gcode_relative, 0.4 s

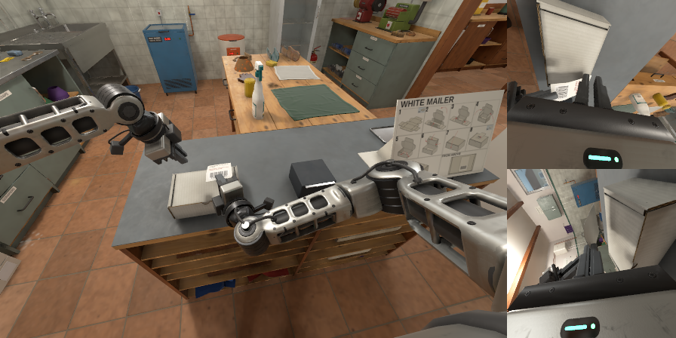R 478 20 139, 94 29 -18, -19 -2 -98, 0. L 544 118 180, 28 -26 -92, 96 9 27, 10. Base. Head -10 46. Camera 119 -14 540, 68 -12 -72, -17 -98 0

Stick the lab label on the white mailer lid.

T1 G91 G1 X1.5 Y25.1 Z-7.8 A0.0 B0.0 C0.0 S0.3
